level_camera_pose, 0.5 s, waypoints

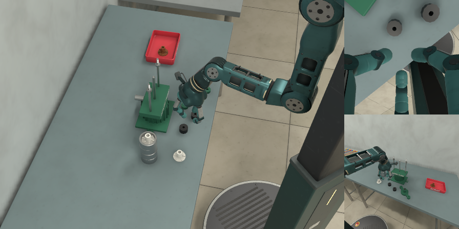R 67 1250 958, 0 100 0, 100 0 3, 32, tips 0 -24 152, 21 12 152, -21 12 152. Base. Camera 1363, 0 79 61, 100 0 0
R517812490500600500600500503032t500500500i500500500m500500500 B500500500

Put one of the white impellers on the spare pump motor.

R517812491500600500600500503032m499500500 B458498545
